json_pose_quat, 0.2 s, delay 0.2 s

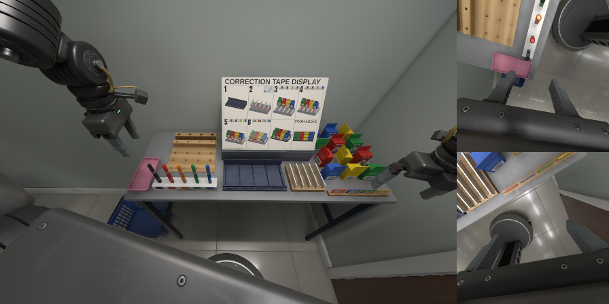R 445 -385 210, 0 0 -100, 0 -100 0, 110. L 341 375 282, 0 0 -100, -95 -32 0, 60. Camera 125 21 597, 63 18 -76, 27 -96 0
{"right": {"position": [0.445, -0.385, 0.210], "rotation": [0.000, 1.000, 0.000, 0.000], "gripper": 0.110}, "left": {"position": [0.341, 0.375, 0.282], "rotation": [0.002, 0.811, -0.585, -0.001], "gripper": 0.060}}

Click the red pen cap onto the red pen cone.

{"done": true}
